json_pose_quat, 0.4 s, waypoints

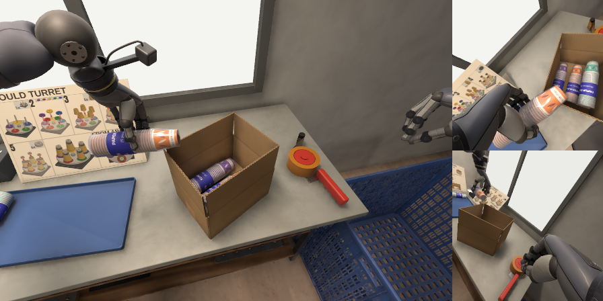R 467 -344 1108, 5 33 -94, 74 62 26, 0, tips 15 41 124, 21 51 126, 4 49 125, -12 51 122, -28 53 109. L 472 225 1064, -36 -10 -93, -93 -8 37, 46, tips 15 -17 124, 21 -77 126, 4 -77 125, -13 -77 121, -27 -75 109. Base. Head 4 46. Camera 130 5 1391, 70 4 -72, 6 -100 0
{"right": {"position": [0.467, -0.344, 1.108], "rotation": [0.042, -0.401, -0.900, -0.163], "gripper": 0.000, "thumb": [0.015, 0.041, 0.124], "index": [0.021, 0.051, 0.126], "middle": [0.004, 0.049, 0.125], "ring": [-0.012, 0.051, 0.122], "little": [-0.028, 0.053, 0.109]}, "left": {"position": [0.472, 0.225, 1.064], "rotation": [0.161, 0.727, -0.660, -0.100], "gripper": 0.046, "thumb": [0.015, -0.017, 0.124], "index": [0.021, -0.077, 0.126], "middle": [0.004, -0.077, 0.125], "ring": [-0.013, -0.077, 0.121], "little": [-0.027, -0.075, 0.109]}, "base": [0.000, 0.000, 0.000], "head": [0.062, 0.800]}

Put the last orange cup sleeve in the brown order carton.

{"right": {"rotation": [0.043, -0.401, -0.900, -0.163], "thumb": [0.015, 0.043, 0.123], "index": [0.021, 0.049, 0.125], "little": [-0.028, 0.054, 0.109]}, "left": {"position": [0.501, 0.106, 1.066], "rotation": [0.193, 0.848, -0.486, -0.091], "gripper": 0.031, "thumb": [0.016, -0.028, 0.123], "index": [0.021, -0.071, 0.125], "middle": [0.004, -0.074, 0.125], "ring": [-0.013, -0.076, 0.121], "little": [-0.027, -0.074, 0.109]}}
